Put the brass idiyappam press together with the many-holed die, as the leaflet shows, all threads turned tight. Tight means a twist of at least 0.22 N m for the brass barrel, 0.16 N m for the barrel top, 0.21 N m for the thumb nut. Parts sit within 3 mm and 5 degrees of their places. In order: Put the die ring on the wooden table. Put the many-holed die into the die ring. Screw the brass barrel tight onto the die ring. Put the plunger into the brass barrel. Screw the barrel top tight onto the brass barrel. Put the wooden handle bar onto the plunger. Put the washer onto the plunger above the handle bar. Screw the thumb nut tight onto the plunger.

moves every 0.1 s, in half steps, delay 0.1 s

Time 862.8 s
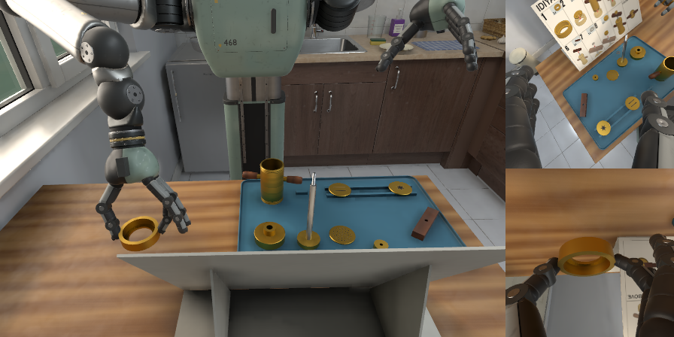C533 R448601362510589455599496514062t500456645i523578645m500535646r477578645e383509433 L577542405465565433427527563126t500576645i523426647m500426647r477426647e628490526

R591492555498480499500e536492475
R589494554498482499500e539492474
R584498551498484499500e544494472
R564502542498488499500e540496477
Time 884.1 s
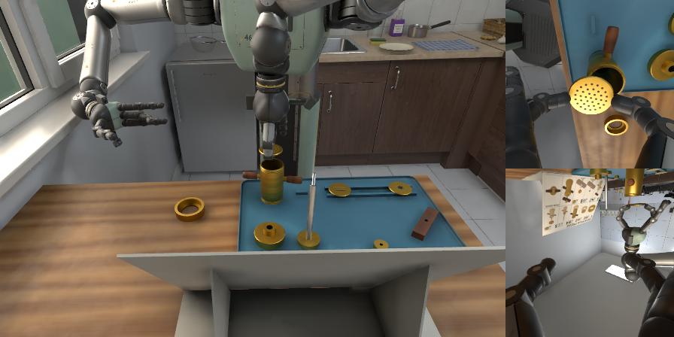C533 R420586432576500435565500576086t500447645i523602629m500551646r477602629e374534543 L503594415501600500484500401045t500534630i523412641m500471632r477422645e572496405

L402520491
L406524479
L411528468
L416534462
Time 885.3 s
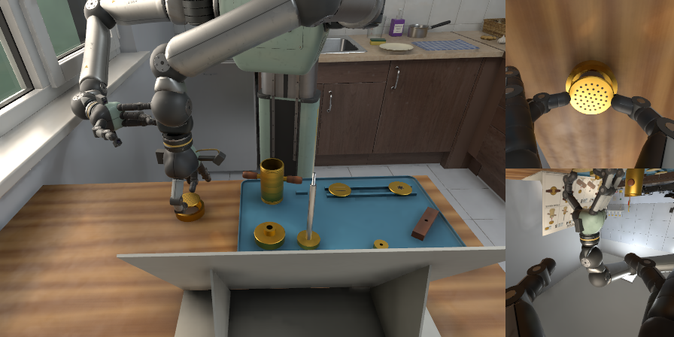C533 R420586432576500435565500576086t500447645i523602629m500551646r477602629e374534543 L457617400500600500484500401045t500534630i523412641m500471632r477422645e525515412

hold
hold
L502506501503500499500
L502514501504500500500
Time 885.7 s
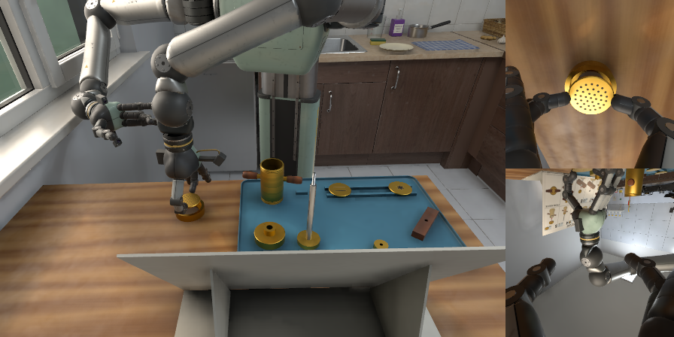C533 R420586432576500435565500576086t500447645i523602629m500551646r477602629e374534543 L457617400500600500484500401045t500534630i523412641m500471632r477422645e526515412

L502514501
L502510501
L504508502
L504508502
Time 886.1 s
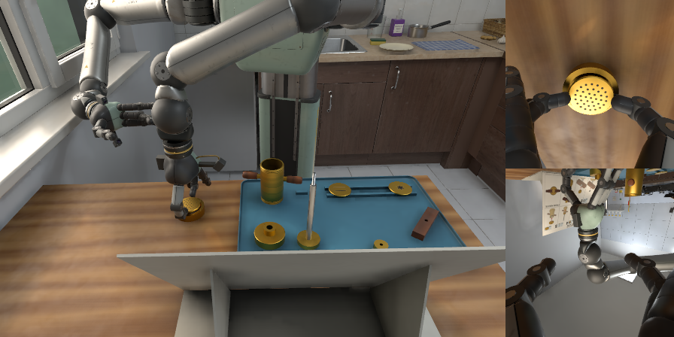C533 R420586432576500435565500576086t500447645i523602629m500551646r477602629e374534543 L456620400500600502484502401045t500534630i523412641m500471632r477422645e525517412

hold
hold
L503502504t500496498m500507498
Lt500499500i500499500m500502500
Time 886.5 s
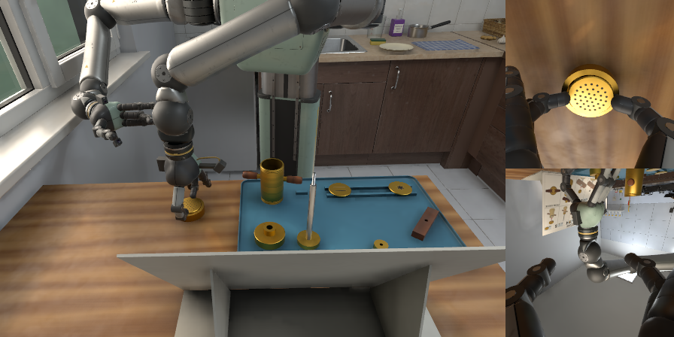C533 R420586432576500435565500576086t500447645i523602629m500551646r477602629e374534543 L457621400500600502484502401045t500534630i523412641m500470632r477422645e525518412

Lt500500501m500499500
Lt500501502
Lt500502503m500499500
Li500501501m500498500
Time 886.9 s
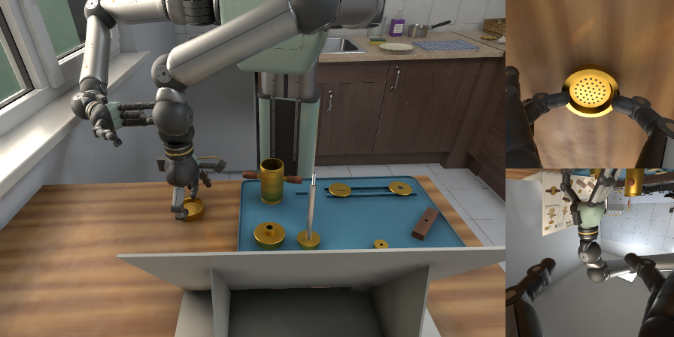C533 R420586432576500435565500576086t500447645i523602629m500551646r477602629e374534543 L457621400500600501484501401046t500534630i523412641m500470632r477422645e525518412

Lt500505507i500502502m500496501
Lt500506507i500501501m500496502
Lt500507507
Lt500506504i500499499m500498501
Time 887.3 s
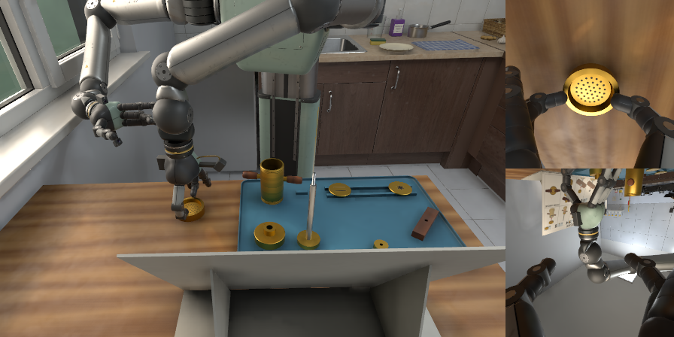C533 R420586432576500435565500576086t500447645i523602629m500551646r477602629e374534543 L457620400500600501484501401050t500534633i523413641m500466633r477422645e525518412

Lt500506502
Lt500506501
Lt500504499
Lt500505500i500496498
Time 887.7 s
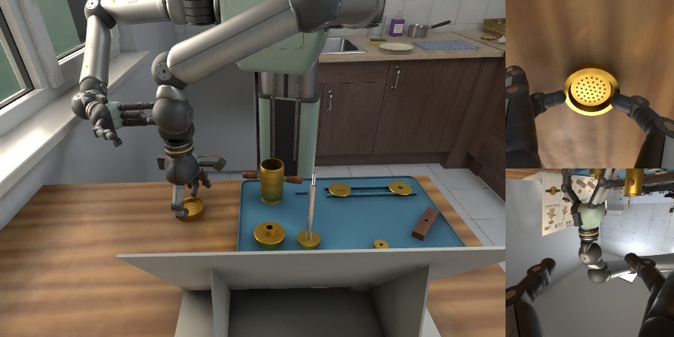C533 R420586432576500435565500576086t500447645i523602629m500551646r477602629e374534543 L457620400500600501484501401051t500534633i523417643m500465634r477422645e525518412

Lt500506500
L502504501t500507501
L503502499
L503500499
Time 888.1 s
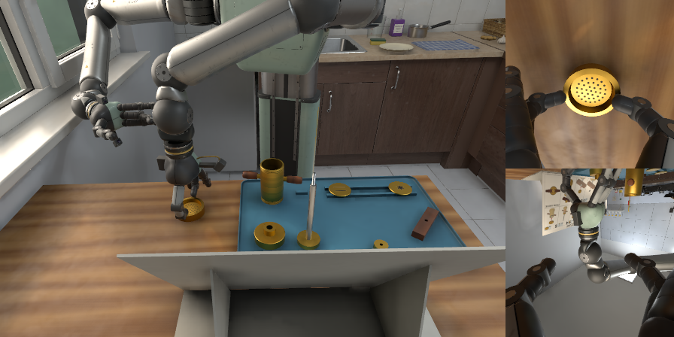C533 R420586432576500435565500576086t500447645i523602629m500551646r477602629e374534543 L456621400500600501484501401052t500535631i523413641m500465633r477422645e525518412

L504496500
L504490502
L504482502
L502472501t500499502i500494496m500498503r500491495
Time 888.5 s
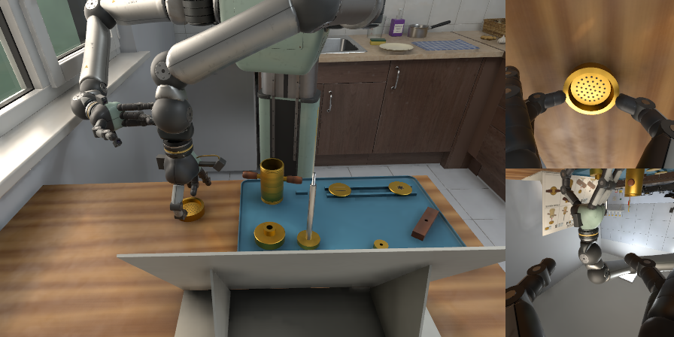C533 R420586432576500435565500576086t500447645i523602629m500551646r477602629e374534543 L456619400500600502484502401057t500540632i523412641m500465634r477422645e525517412

L503468499t500497502i500491494r500486492
L504478502m500499502r500481489
L504492502i500495496r500485490
Lt500499500i500496497r500489491
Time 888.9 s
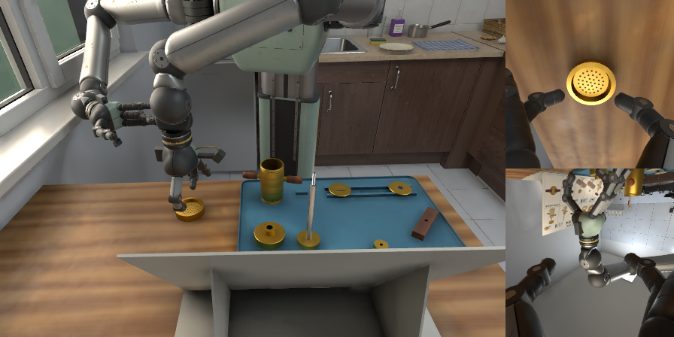C533 R420586432576500435565500576086t500447645i523602629m500551646r477602629e374534543 L457615400500600502484502401058t500538634i523406637m500463636r477407637e526514412

L502498501i500496497m500501500r500493494
Li500493494
Lt500505504i500498498m500496503r500501501
Lt500517510i500507505m500484509r500512509
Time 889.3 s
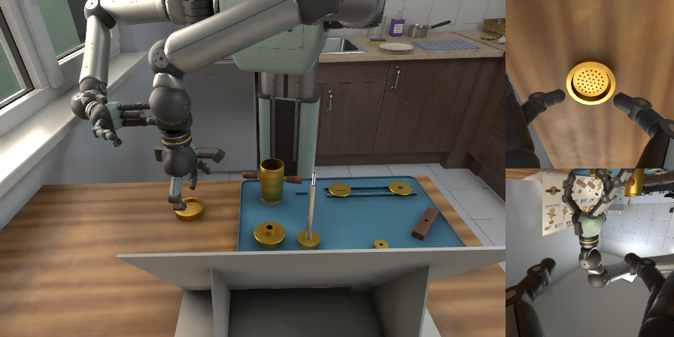C533 R420586432576500435565500576086t500447645i523602629m500551646r477602629e374534543 L457615400500600502484502401056t500538634i523402633m500464636r477399630e526514412

Lt500528511i500514509m500472510r500522514
Lt500530508i500519510m500473508r500524514
Lm500478502r500518509
Lm500488500
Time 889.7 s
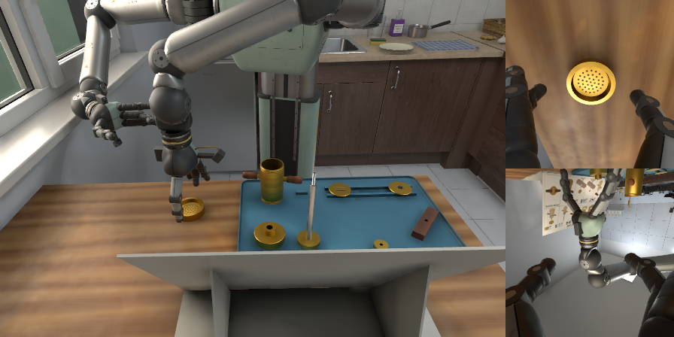C533 R420586432576500435565500576086t500447645i523602629m500551646r477602629e374534543 L457615400500600502484502401113t500566646i523420645m500435647r477420644e526514412

Lt500507499i500503501
Lt500504499
L504496502500498500500t500498499i500503500m500502500r500503500
L505480503499488502500t500493499i500506500m500506500r500506500
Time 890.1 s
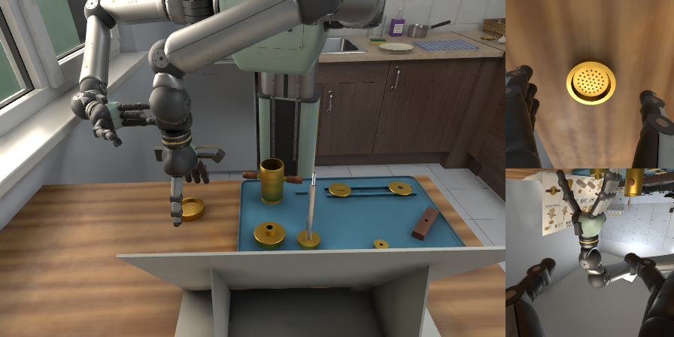C533 R420586432576500435565500576086t500447645i523602629m500551646r477602629e374534543 L457615400500600502484502401126t500575645i523425647m500426647r477426646e526514412

L508462502497476505500t500490500i500509500m500509500r500509501
L518446504491460514500t500490500i500510500m500511500r500510501
L529436509487446523500t500492500i500511500m500511500r500511500
L541436511485436531500t500493500i500511500m500511500r500511500
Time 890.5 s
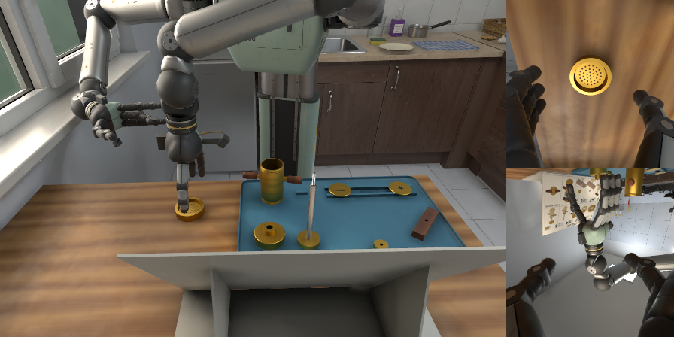C533 R420586432576500435565500576086t500447645i523602629m500551646r477602629e374534543 L459606400493600496508497400109t500564646i523436647m500437647r477436647e533511409

L549442513486432538500t500495500i500511500m500511500r500510500
L557450516492426540500t500495500i500511500m500511500r500510500e607494476
L565456518499420539500t500494500i500511500m500511500r500511500e595492486
L573460519512414530500t500493499i500511500m500510500r500511500
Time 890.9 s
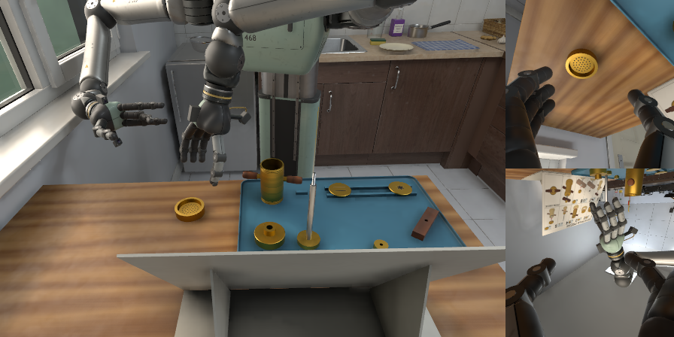C533 R420586432576500435565500576086t500447645i523602629m500551646r477602629e374534543 L469594402472593477559498419090t500558646i523449647m500450647r477449647e557508402

L578464518527410522500t500492499i500504500m500505500r500504500e564490500
L575470514536414508500t500491499i500504500m500504500r500504500e544462510
L574478513540420495500t500491500e524442518
L572482512541424484500t500501500m500503500e511436523
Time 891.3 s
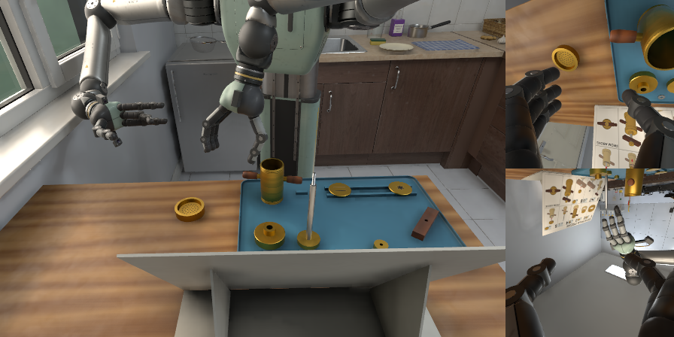C533 R420586432576500435565500576086t500447645i523602629m500551646r477602629e374534543 L486587406475594476595518473075t500550645i523456647m500457647r477456647e572504402

L570490511541430480500t500501500m500501500r500501500e507454519
L570500511535434479500t500499500r500501500e508466515
L568512511529438481500t500499500e511488505
Re501506498 L548522507517454488500t500495500i500502500m500502500r500502500e506510496
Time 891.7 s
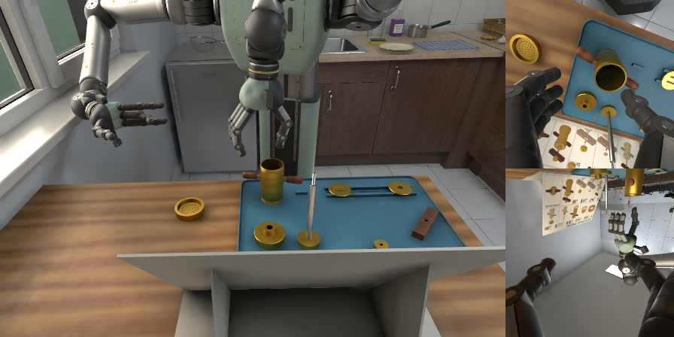C533 R420586432576500435565500576086t500447645i523602629m500551646r477602629e374534543 L501586408495600494596506529072t500548645i523457647m500459647r477457647e575493407

L527526504508470493500t500499500i500501500m500499500r500501500e502518492
L513518504i500500499r500500499e498512495
L504506502500496500500t500497500i500502500m500501500r500502500
L501500503t500499500i500500499m500499500r500499500
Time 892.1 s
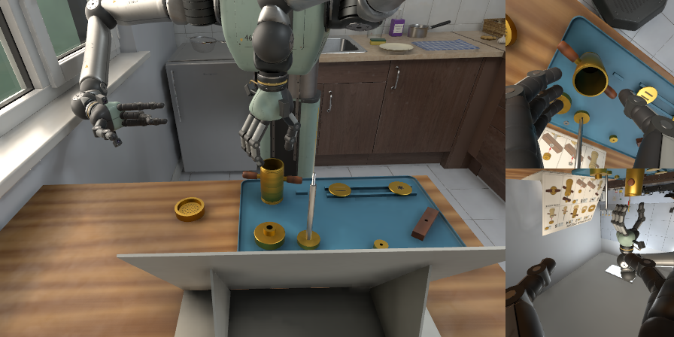C533 R420586432576500435565500576086t500447645i523602629m500551646r477602629e374535543 L506590409500600500588500547070t500546645i523458647m500458647r477458647e577495406

Lm500501500r500501500
Lt500498500i500499500m500499500r500499500
hold
L503502499
L504516500
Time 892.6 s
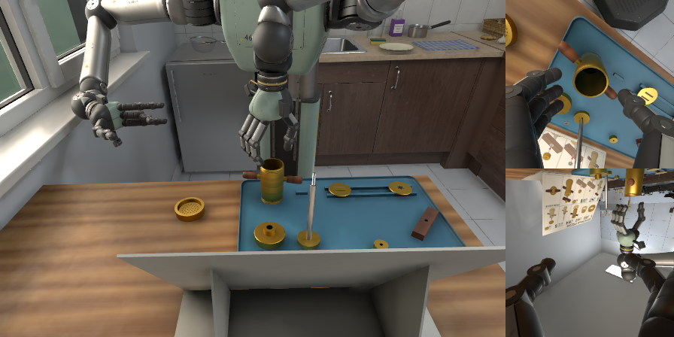C533 R420586432576500435565500576086t500447645i523602629m500551646r477602629e374535543 L506590409500600500588500547068t500545645i523458646m500458647r477459647e577495406

L504532500
L504542500
L504542500
L504530502500500500500
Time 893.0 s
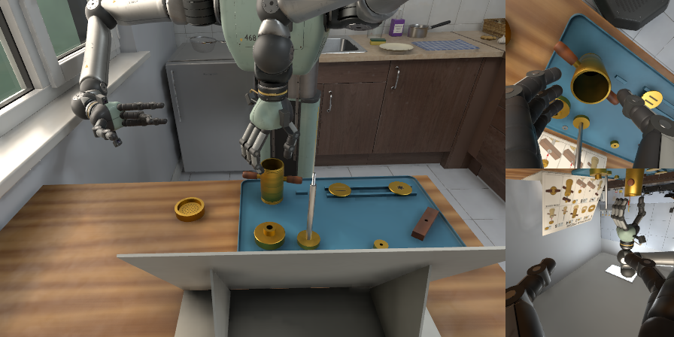C533 R420586432576500435565500576086t500447645i523602629m500551646r477602629e374535543 L506597409500600500588500547068t500544645i523458646m500458647r477458647e576499404

L503518504
hold
L502502501
hold
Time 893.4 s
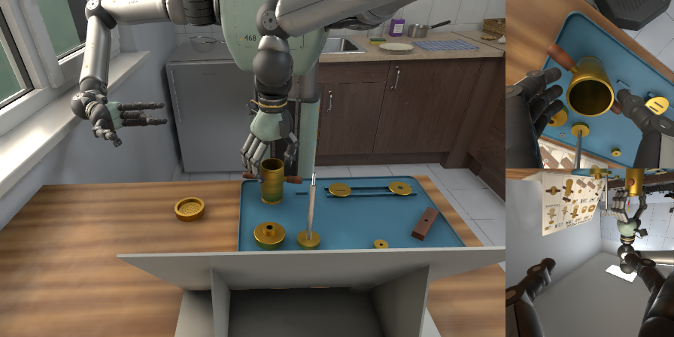C533 R420586432576500435565500576086t500447645i523602629m500551646r477602629e374535543 L506602409500600500588500547068t500544645i523458647m500458647r477458647e575502403

hold
Lt500499500i500502500m500502500r500502500
Lt500495500i500505500m500505500r500505500
L504498502
Lt500495500i500505500m500505500r500505500
Lt500495500i500505500m500505500r500505500
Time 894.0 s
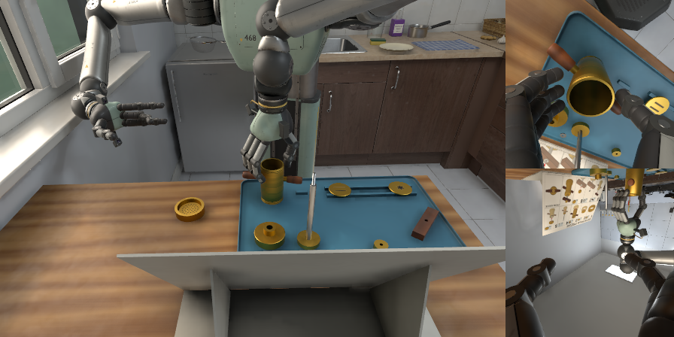C533 R420586432576500435565500576086t500447645i523602629m500551646r477602629e374535543 L506602409500600500588500547062t500541645i523461647m500461647r477461647e575502403

Lt500495500i500505500m500505500r500505500
Lt500495500i500505500m500505500r500505500
Lt500495500i500505500m500505500r500505500
Lt500500499i500505500m500500499r500505500
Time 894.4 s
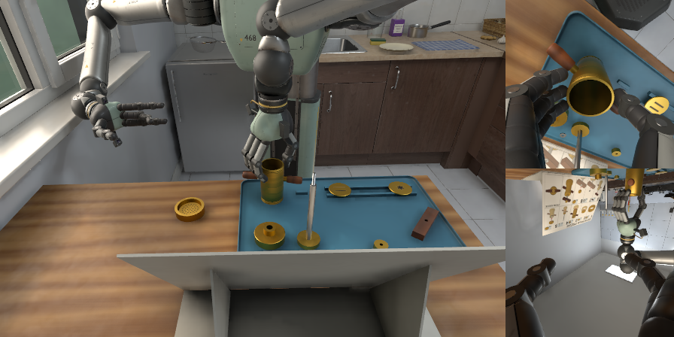C533 R420586432576500435565500576086t500447645i523602629m500551646r477602629e374535543 L506602409500600500588500547053t500537645i523466647m500466647r477467647e575502403

Li500505500r500505500
Li500505500r500505500
Li500505500r500505500
Li500505500r500505500
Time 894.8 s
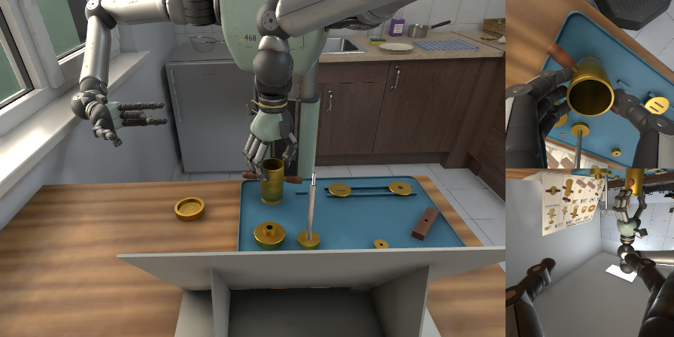C533 R420586432576500435565500576086t500447645i523602629m500551646r477602629e374535543 L506602409500600500588500547054t500537645i523472647m500465646r477472647e575502403

Li500505500r500505500
Li500500499m500500501r500505500
Li500501500r500501500
Lt500489499i500506499m500505500r500505499
Lt500478495i500512497m500511498r500510496
L504496502t500471492i500516495m500515497r500515495
L502482501500498500500
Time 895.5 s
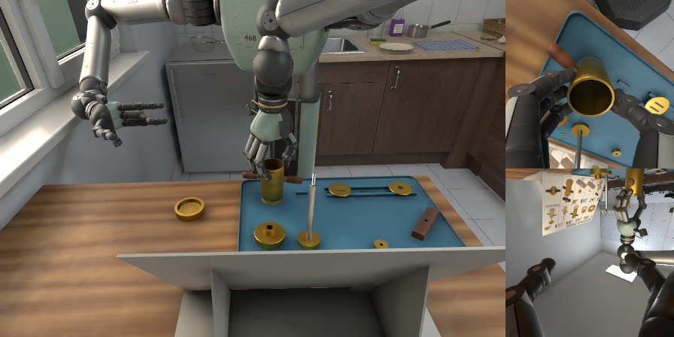C533 R420586432576500435565500576086t500447645i523602629m500551646r477602629e374535543 L506602409500600500588500547051t500536645i523475647m500467647r477477647e575502403

L494466499500496500500t500472491i500517495m500515497r500516495
L471450495500488500500e478470509
L449442491500482500500e455468510
L426450487500476500500r500515495e436478509
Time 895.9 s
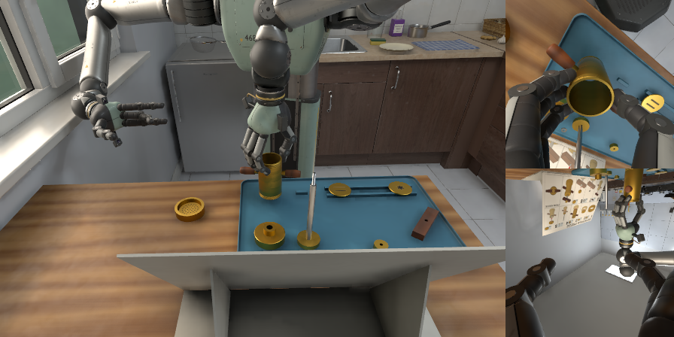C533 R420586432576500435565500576086t500447645i523602629m500551646r477602629e374535544 L504596408500600500586500551049t500535644i523476647m500467647r477478646e574499404

L413462483500470500500e418490509
L408474483500468500500e411498510
L408482485500466500500e406490519
L410490484500466500500e404488529
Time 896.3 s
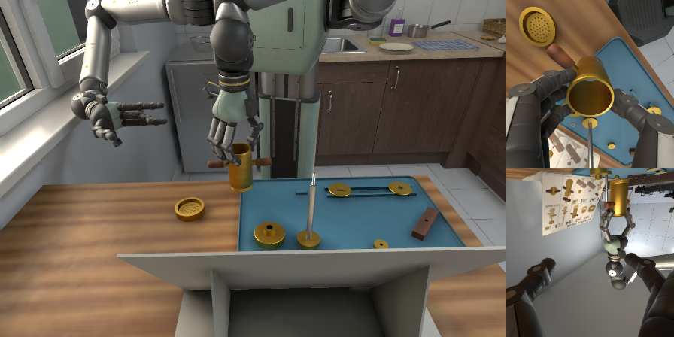C533 R420586432576500435565500576086t500447645i523602629m500551646r477602629e374535543 L485588405500600501573499569049t500534644i523476647m500467647r477478646e557496406

L407494482497468501500e403502531
L413508483497472501500e407522527
L423522485499474502500e413534525
L448530488499482502500e438532519
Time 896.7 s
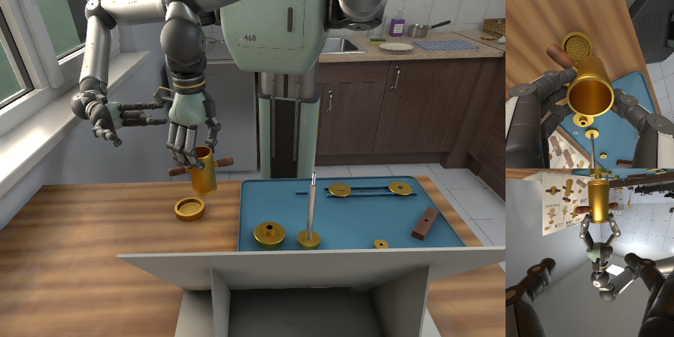C533 R420586432576500435565500576086t500447645i523602629m500551646r477602629e374535544 L464588401501600500554499584049t500534644i523475647m500467647r477478646e536496412

L476528495497490501500
L496516500497494501500
hold
hold
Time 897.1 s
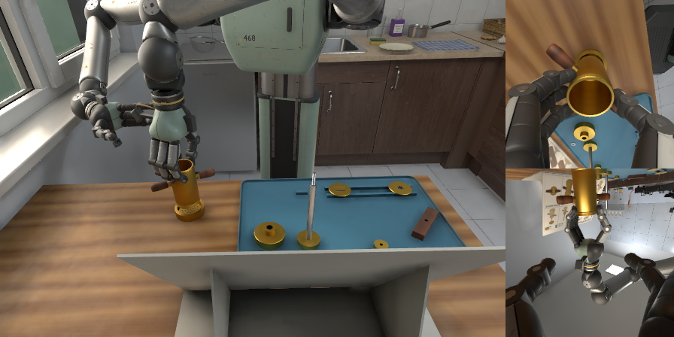C533 R420586432576500435565500576086t500447645i523602629m500551646r477602629e374535544 L456594399501600500545500589049t500534644i523476647m500467647r477478646e528502414

L504496502
hold
hold
hold
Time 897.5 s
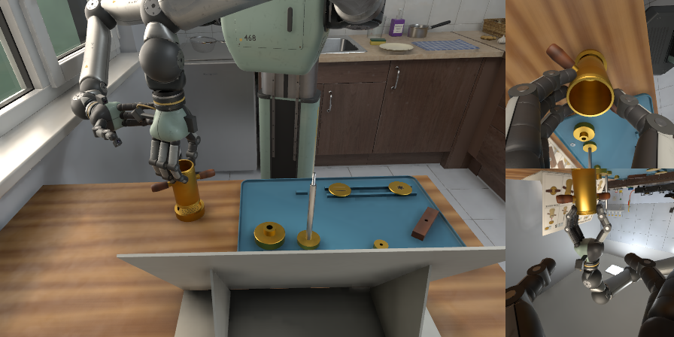C533 R420586432576500435565500576086t500447645i523602629m500551646r477602629e374535544 L456594399500600500545500589049t500534644i523476647m500467647r477478646e528502414

hold
hold
L505494503
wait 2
L504496502
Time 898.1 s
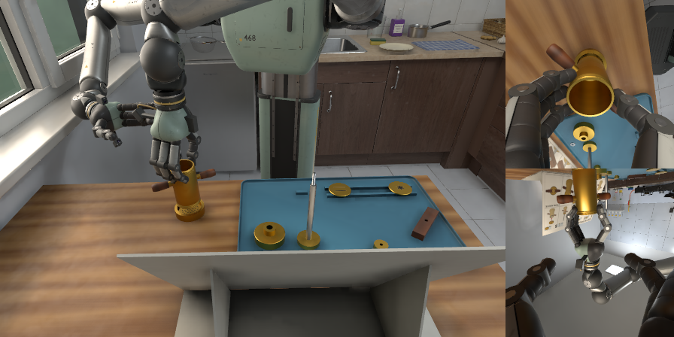C533 R420586432576500435565500576086t500447645i523602629m500551646r477602629e374535544 L457594400500600500545500589049t500534644i523476647m500467647r477478646e528502414

hold
L504500502502500501500
L504506500503500504500
L506510501503500504500
L506508501501500503500
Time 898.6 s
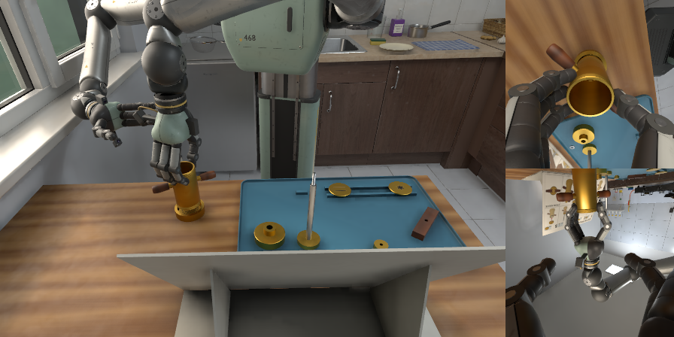C533 R420586432576500435565500576086t500447645i523602629m500551646r477602629e374535544 L457596399499600501545500589049t500534644i523475647m500467647r477478646e529503413

L504506502
L503504504
L503506504
L504506502
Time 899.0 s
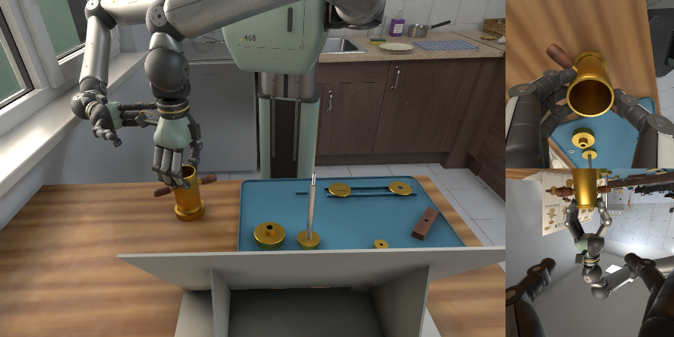C533 R420586432576500435565500576086t500447645i523602629m500551646r477602629e374535544 L457598399498600501545500589049t500534644i523476647m500467647r477478646e530504412

L504504502
hold
hold
hold
L503500499500548500500
